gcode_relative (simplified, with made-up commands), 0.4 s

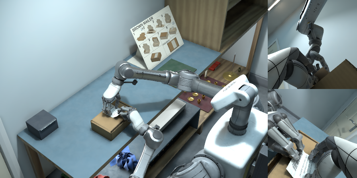R 718 -19 80, 0 1 -100, 6 100 1, 36, tips 14 24 134, 26 77 135, 7 76 135, -11 43 71. L 660 -20 88, 95 6 -31, -31 6 -95, 0, tips 17 -43 134, 25 -57 135, 6 -56 134, -11 -47 60. Base. Camera -194 887 1289, 49 -59 -64, -78 -63 -2

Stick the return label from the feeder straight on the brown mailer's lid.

T1 G91 G1 X0.0 Y0.0 Z0.0 A0.0 B0.0 C0.0 S35.3
T1 M100 (thumb) -0.2 2.3 0.3
T1 M100 (middle) 0.0 -1.2 -0.1
T2 G91 G1 X1.7 Y-2.3 Z10.8 A-0.2 B2.3 C-0.4 S0.0
T2 M100 (thumb) 5.4 15.2 6.2
T2 M100 (index) 0.9 -6.4 2.3
T2 M100 (middle) 1.0 -4.7 2.6
